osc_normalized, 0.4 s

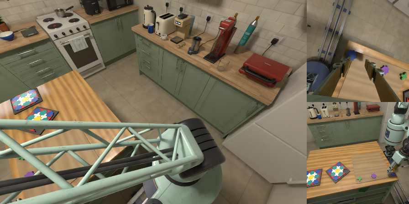R 379 645 68, 19 1 -98, 95 24 18, 61. Base. Camera 34 160 821, 43 -40 -81, -68 -73 0

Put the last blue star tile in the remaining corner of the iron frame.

[-0.190, 0.066, -0.055, 0.006, -0.017, -0.002, 0.30, 0.000, 0.000, 0.000]
